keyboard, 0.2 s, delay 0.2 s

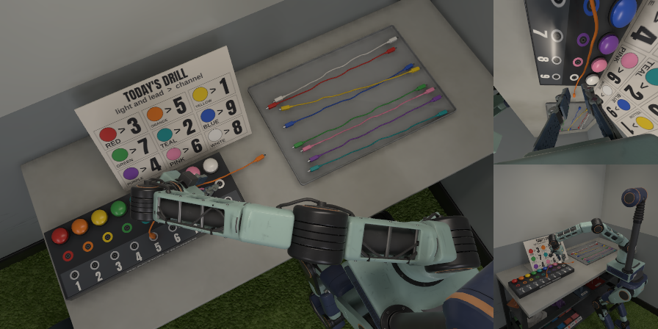R -113 1046 331, 33 85 40, -77 0 64, 29. Base. Camera 1178, -1 94 35, 100 1 0

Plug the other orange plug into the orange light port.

> d32 f11 w29 i1 e5 l1
